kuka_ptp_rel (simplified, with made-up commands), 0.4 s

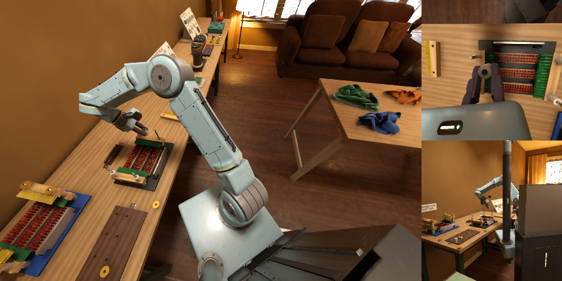R joints -9 46 44 84 -77 118 -44, 494 226 979, -24 -49 -84, -90 44 0, 17. Torso joints 488. Camera 5 150 1466, 52 -28 -81, -47 -88 0

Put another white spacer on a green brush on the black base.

PTP_REL {A1 0.45, A2 1.04, A3 -2.01, A4 -3.23, A5 -2.45, A6 0.74, A7 -5.30}
GRIP(0.0)
